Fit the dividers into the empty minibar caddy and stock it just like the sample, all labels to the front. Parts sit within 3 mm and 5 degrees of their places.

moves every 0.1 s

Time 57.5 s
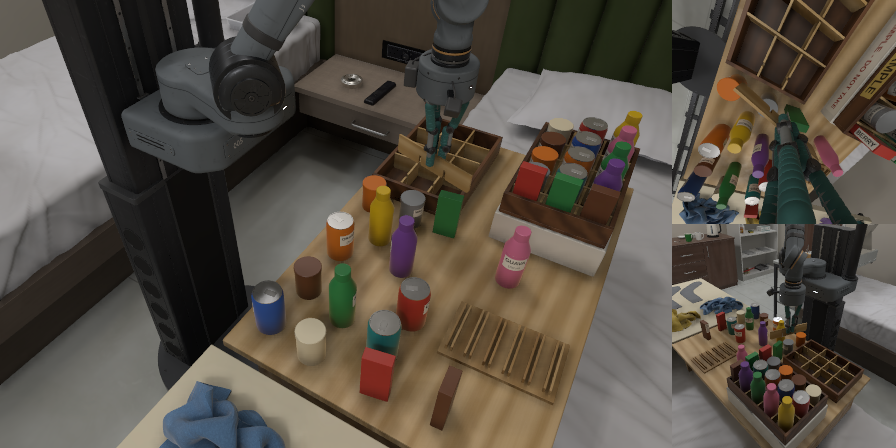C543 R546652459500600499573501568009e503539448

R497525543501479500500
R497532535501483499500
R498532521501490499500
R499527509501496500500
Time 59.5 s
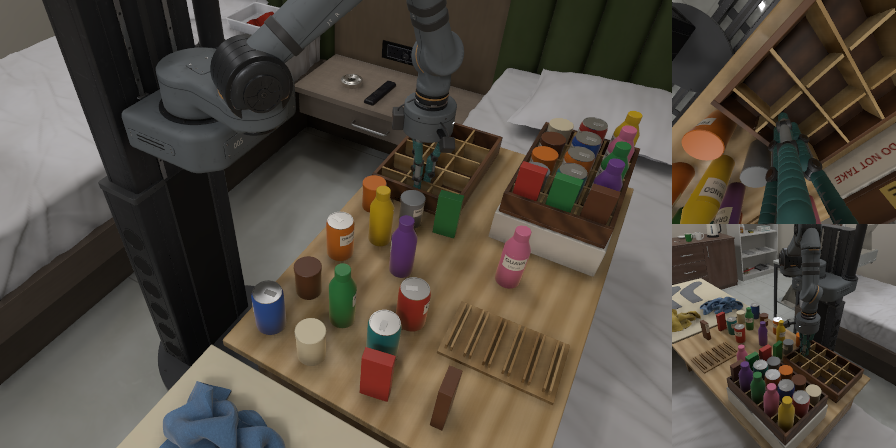C543 R545682475501600501553499585016e519556463

hold
hold
hold
R500487500
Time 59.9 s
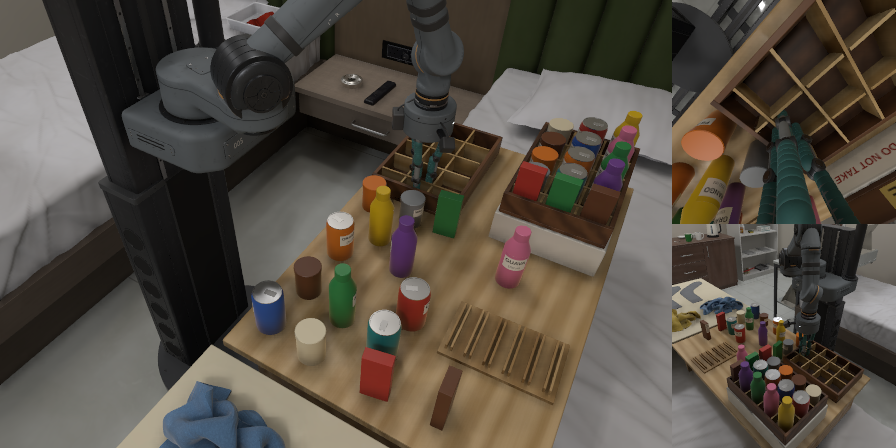C543 R545681475501600500553499585021e519556463

R500474500
R499463499
R497457496500502500503
R493456486500506501500
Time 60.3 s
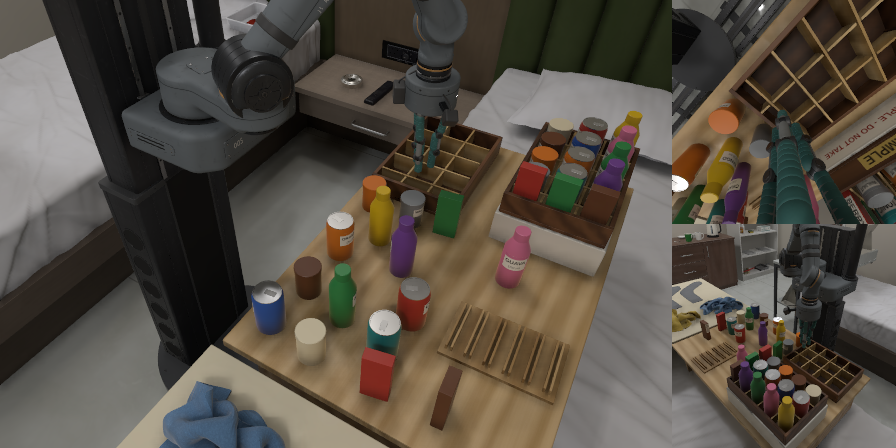C543 R544664474502600501554498584022e511546459

R487461474499509501508
R481470464500513501500
R477479458500516501506
R475484455500517501500
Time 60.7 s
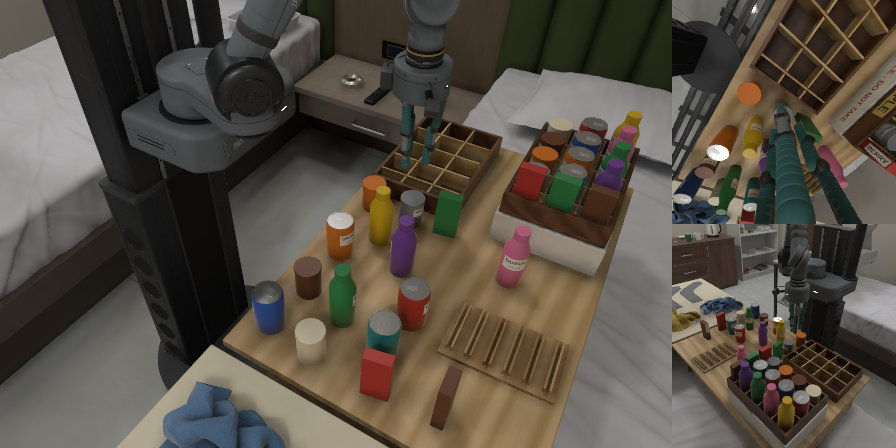C543 R536652458501600501570499571034e497536447

R475486455499517501506
R475487455499517501500
R475488454500518501506
R475490454500518501500
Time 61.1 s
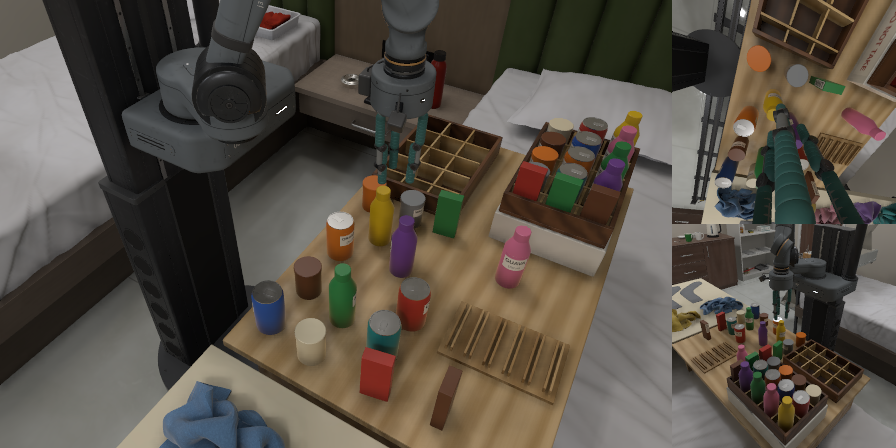C543 R524646438501600501587498550044e483532436

R475492454499517501506
R475494454499517501500
R475496454499517501506
R475498453499517501500
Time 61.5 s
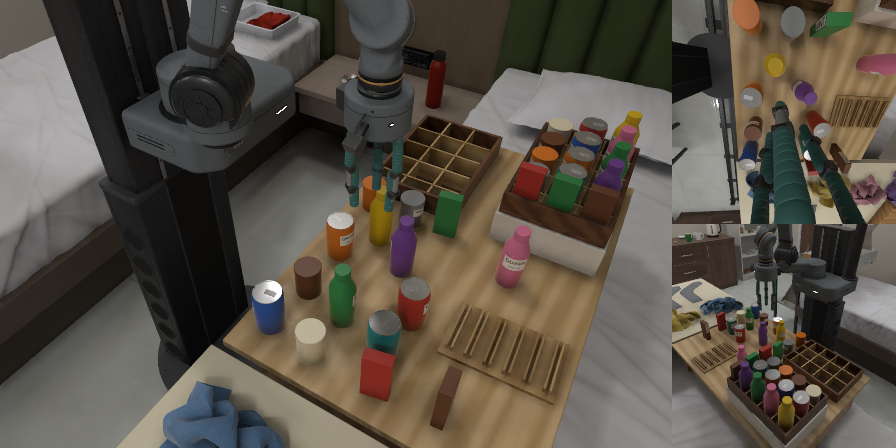C543 R513644418501600500597499526053e471530427

R475501453500517501507
R475503454500517500500
R475505454499517500506
R475506454499517501500
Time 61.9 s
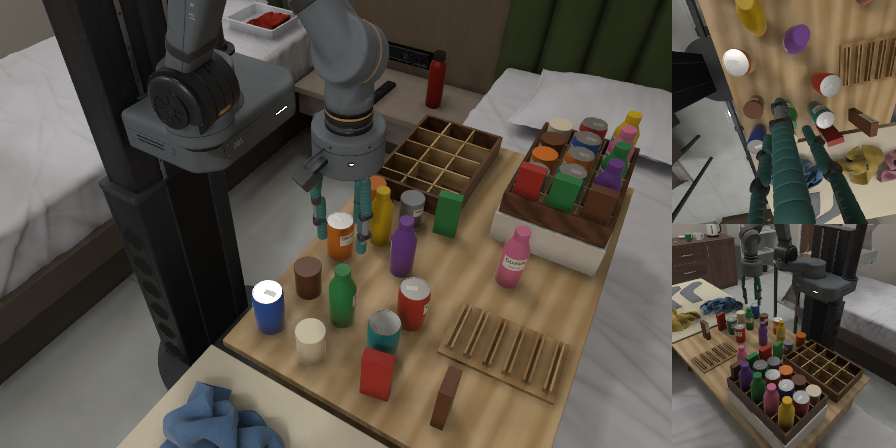C543 R501645398501600501600499500062e465530419

R476507454499517501506
R476509454498517500500
R476513456498516500504
R480525464499513500500
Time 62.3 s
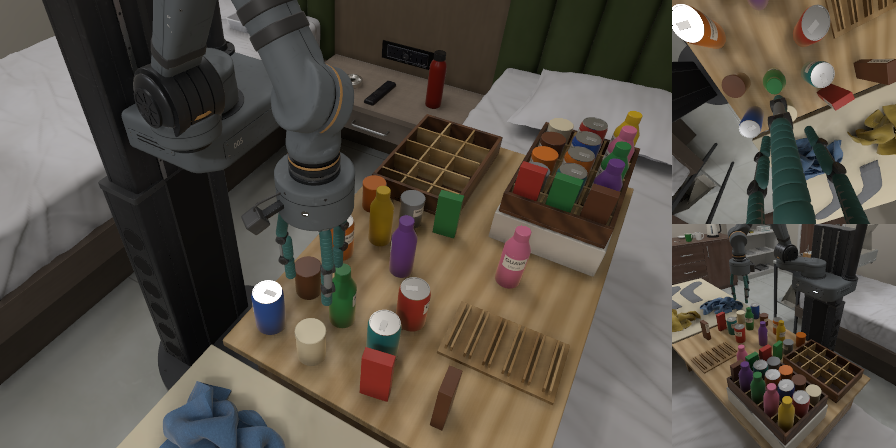C543 R490651379500600500597500475070e462533408

R487536473499509500500
R494537486499505501500
R499530495
R501517500
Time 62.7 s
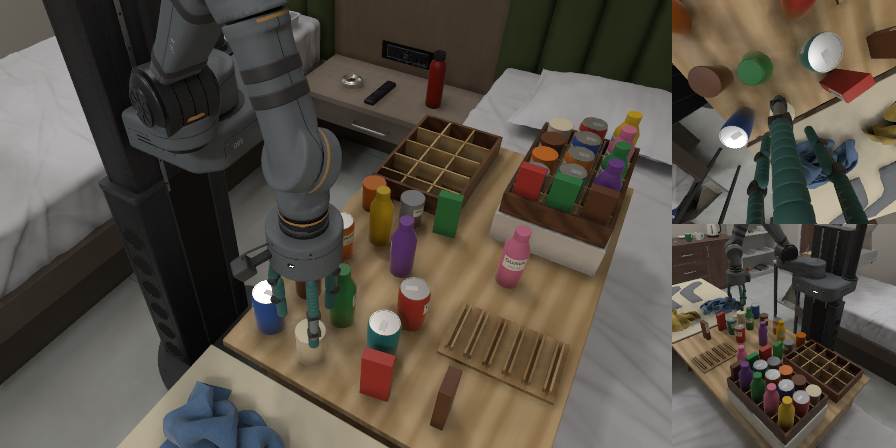C543 R488665373499600501595501469070e467540397

hold
R501500501499500499500
hold
R500500500
